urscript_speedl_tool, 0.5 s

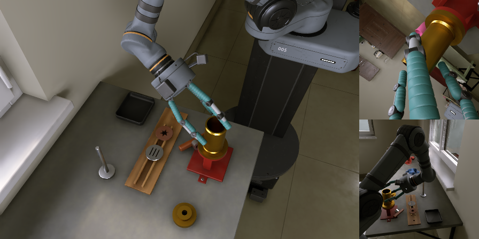R 98 662 453, 66 54 -52, -43 84 33, 79. Base. Camera 826, 0 81 59, 100 -1 0

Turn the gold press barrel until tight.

speedl(in_tool([-0.002, -0.002, -0.001, -1.03, -0.67, -0.81]), a=5)
rq_move(98)
set_base([0.000, 0.000, 0.000])
